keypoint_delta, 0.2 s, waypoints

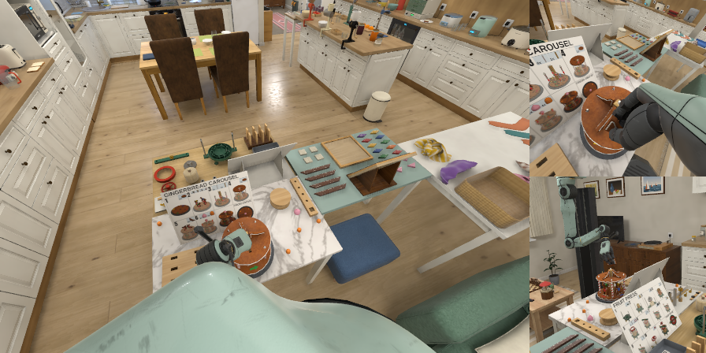R -134 794 310, -33 93 13, 76 19 62, 4, tips 19 43 148, 30 66 150, 9 67 149, -13 51 68. Base. Head 54 50. Camera 1038, 0 77 64, 100 0 0

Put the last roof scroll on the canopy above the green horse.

R550512508504499518501498506t503526489i497486494m499488494r500499500 B500500500
